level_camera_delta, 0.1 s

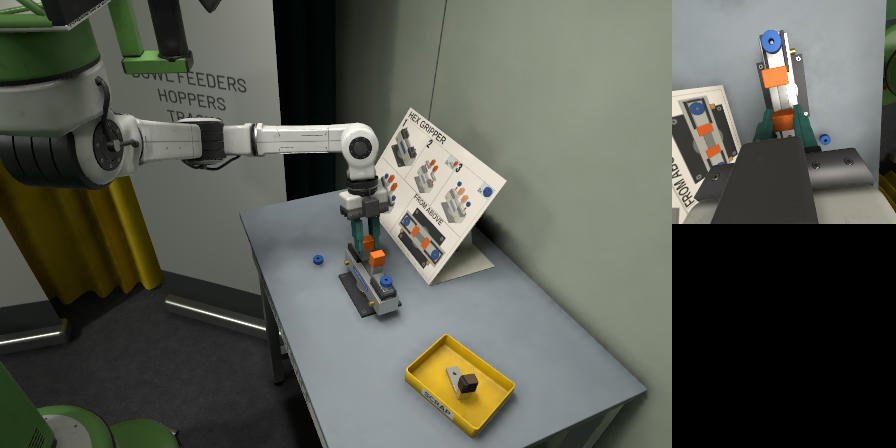R 75 632 755, 10 96 -26, -93 0 -37, 27. Base. Camera 760, 1 61 79, 100 -1 0

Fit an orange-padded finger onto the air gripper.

R500500500500500500515
